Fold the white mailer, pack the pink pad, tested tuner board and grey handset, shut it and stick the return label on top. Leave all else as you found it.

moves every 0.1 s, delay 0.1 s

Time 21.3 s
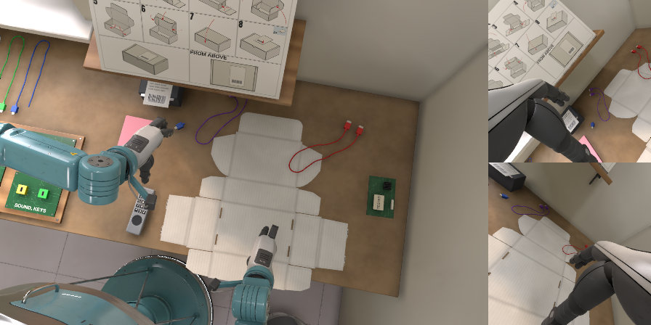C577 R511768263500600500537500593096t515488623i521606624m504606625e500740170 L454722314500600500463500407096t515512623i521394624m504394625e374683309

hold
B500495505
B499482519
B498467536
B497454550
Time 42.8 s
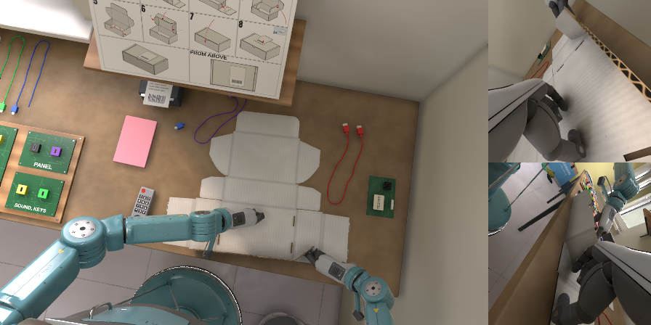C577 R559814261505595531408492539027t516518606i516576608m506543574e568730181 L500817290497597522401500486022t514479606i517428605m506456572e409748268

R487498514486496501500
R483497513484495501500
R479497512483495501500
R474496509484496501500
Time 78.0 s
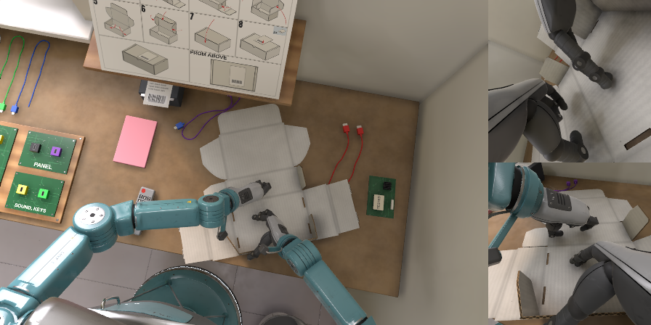C577 R508807275438576480517538591096t515483620i521606624m509607622e572744202 L505814310496594535405508469027t516482606i516424608m506456574e412757277

L501506500
L500500501
L496484501
L491467502
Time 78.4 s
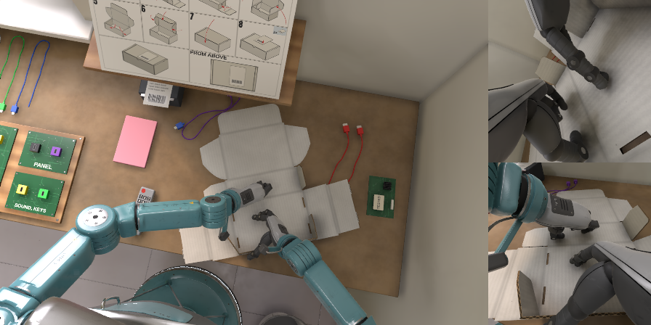C577 R508807275437575480517538591096t515483620i521606624m509607622e572744202 L506814309496594535405507469027t516482606i516424608m506456574e414757276

L485458503e481485520
L483460503e480477524
L488475502e487481517
L495491501
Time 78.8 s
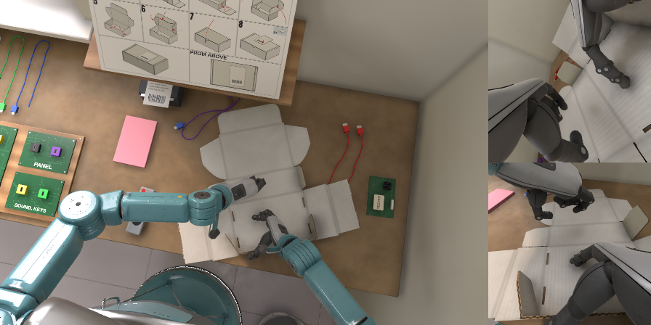C577 R508807275437576480517538591096t515483620i521606624m509607622e572744202 L500798310496594535405508469027t516482606i516424608m506456574e406751284

hold
hold
L497509500496500503500
L494518499491500506500
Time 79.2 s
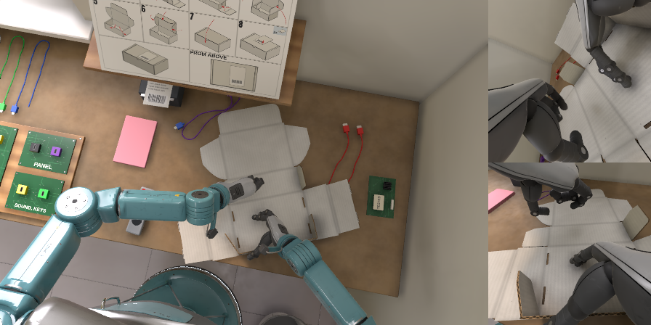C577 R508807275437575480517538591096t515483620i521606624m509607622e572744202 L499797310496594534405507469027t516482606i516424608m506456574e405749285

L490528498485500508500
L488535498483499510500
L490534498486499508500
R496510494495498501500 L494528498491500505500
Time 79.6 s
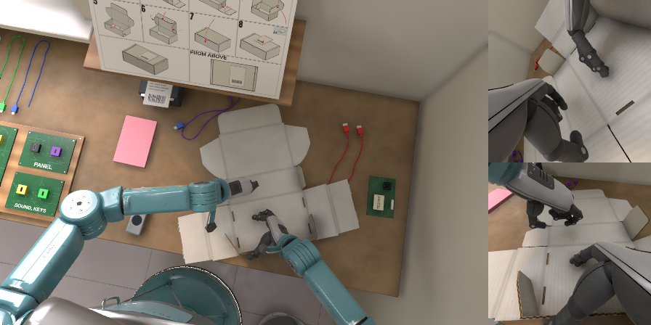C577 R508807275438576480517538591096t515483620i521606624m509607622e572744202 L494810308484598514406489469027t516482606i516424608m506456574e408750284

R497506494499498500500 L497519499
R498501495504497499500 L500511500
R500496498507497499500 L500506501500500500500
R501492500509497498500 Li500499501
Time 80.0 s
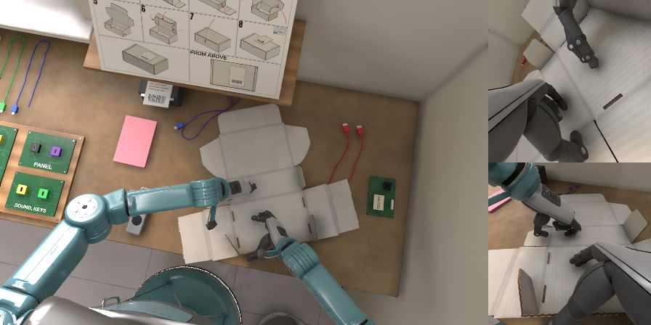C577 R508806274440578483515532593096t515483620i521606624m506609623e573742201 L493816308482598509406485470027t516482606i516425607m506456574e410752282

R498493500506499499500i500505497m499502499
R494498499i500505497
R491500499500501500500t500501501i500504498 Li500498502
R489500499500501500500 Li500497502
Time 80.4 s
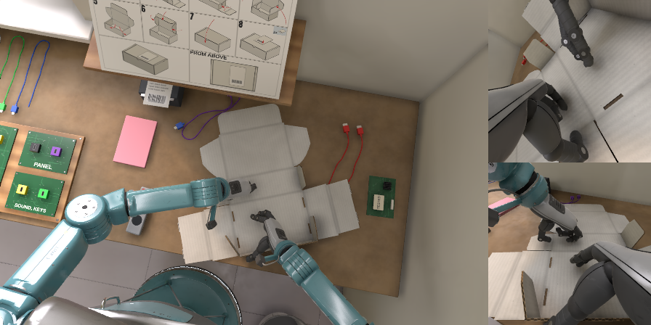C577 R506804274441580488515525596096t515483620i521607624m504611623e573740199 L493816308482598509406486470027t516482606i516425606m506456574e410752282

R486500500500502501500 Li499497502
R484501500500502501500 Li499496502
R484501500500502501500
R484501501500503501500t501501500 Li499496503
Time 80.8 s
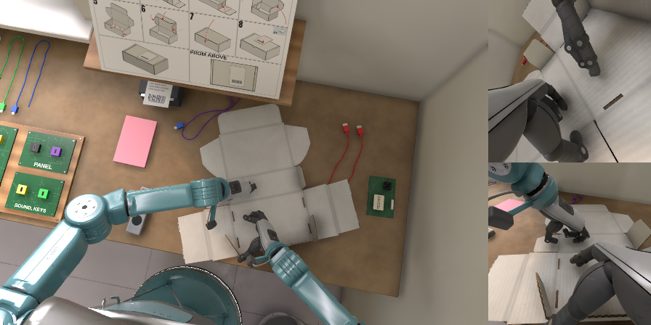C577 R500804273440579490517525595096t515483621i521606624m504611623e571746199 L493816308482598509406486470027t516482606i516425606m506456574e410752282

R485501502
R485501502501502501500 Li499495503
R487501502501502501500
R489501502500502501500
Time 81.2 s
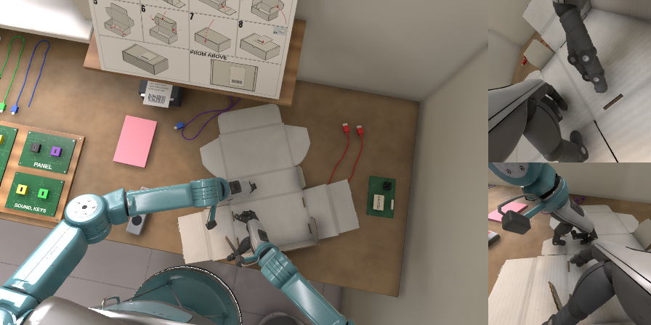C577 R494804274438578493520525595096t516484621i521606624m504611623e567753199 L493816308482598509406486470027t516482606i516425607m506456574e410752282

R492500502t500499500
R494500502 Li499494503
hold
R500501500500501500500
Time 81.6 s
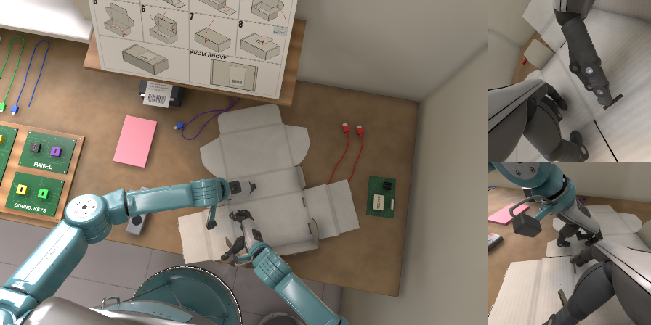C577 R490804275438578493521525595096t516483621i521606624m504611623e564757200 L493816308482598509406486470027t516482606i516425607m506456574e410752282

Li499493503
hold
R500499501
R500494500
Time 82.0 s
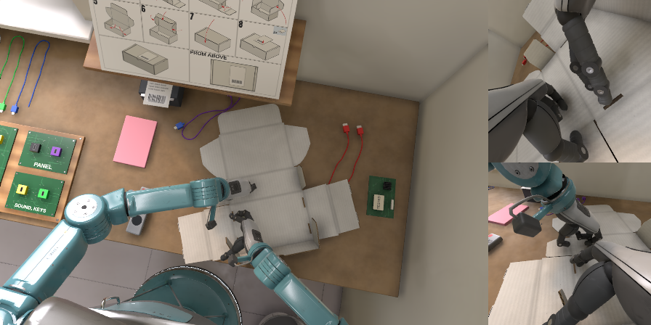C577 R491804275438578494522525594096t516483621i521606624m504611623e564758199 L493816308482598509406486470027t516482606i516425607m506456574e410752282

R499487500 Li499492503
R500476500500499500500
R504469500499499499500
R516470503498497496500
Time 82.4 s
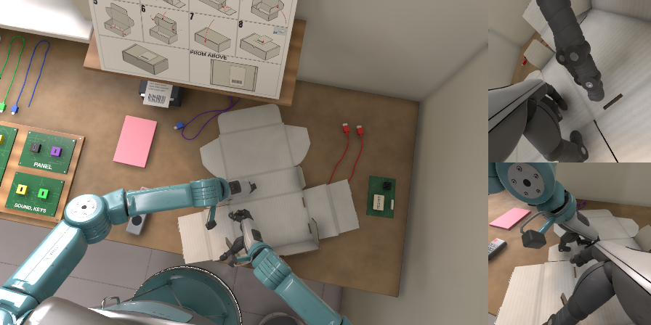C577 R491797274438578494521525595096t516483621i521606624m504611623e565756200 L493816308482598509406486470027t516482606i516425607m506456574e410752282

R530477507497494492500
R546486512495491488500 Li499492503
R558494515494489485500
R564498518494488483500 Li499491503
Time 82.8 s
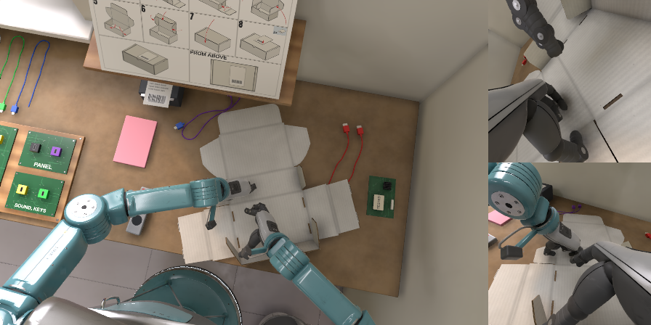C577 R506788277451585484516527595096t516483621i521606624m504611623e572743205 L493816308482598509406486470027t516482606i516424607m506456574e410752282

R564499519494488483500
R560500523493488483500
R557502528493489484500
R552504533494489484500
